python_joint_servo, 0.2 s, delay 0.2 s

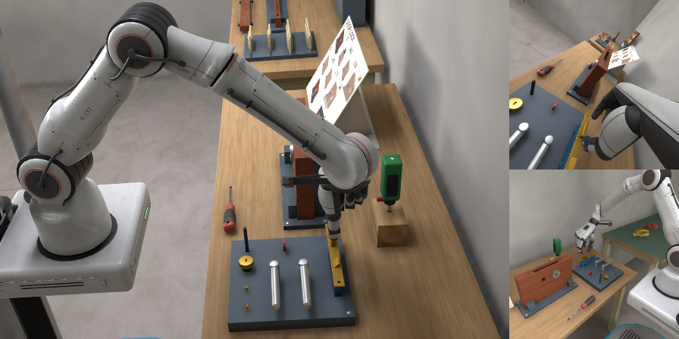R joints 10 35 95 21 74 -141, 614 37 152, 0 0 -100, 6 100 0, 27, tips 21 33 176, 22 100 178, 9 62 106, -14 57 94, -30 56 85. Torso joints 567. Base. Camera 503 -978 1021, -4 82 -57, 100 0 -8
arm.servo_j([0.171, 0.609, 1.652, 0.375, 1.299, -2.468])
arm.gripper.move(0.027)
arm.move_thumb(0.021, 0.033, 0.176)
arm.move_index(0.022, 0.100, 0.178)
arm.move_middle(0.009, 0.062, 0.106)
arm.move_ring(-0.014, 0.057, 0.094)
arm.move_little(-0.030, 0.056, 0.085)
torso.move(0.567)
base.move(0.000, 0.000, 0.000)

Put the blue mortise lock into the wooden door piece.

arm.servo_j([0.170, 0.625, 1.651, 0.387, 1.284, -2.475])
arm.move_thumb(0.021, 0.032, 0.176)
